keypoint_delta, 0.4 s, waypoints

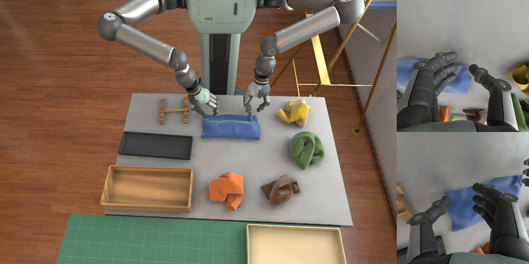R 8 1046 786, 37 93 -1, 93 -37 -5, 42, tips 0 -33 146, 23 26 147, 0 26 147, -23 26 147. L 213 1055 800, -8 97 -21, 99 7 -8, 22, tips 0 21 145, 23 -19 147, 0 -19 146, -23 -19 147. Base. Camera 1870, -3 84 54, 100 4 0

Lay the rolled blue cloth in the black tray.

R519474489466502490478514517t500502500i500503500m500503500r500502500 L514470493512503528513508532t500500500i500500500m500500500r500500500 B500501500
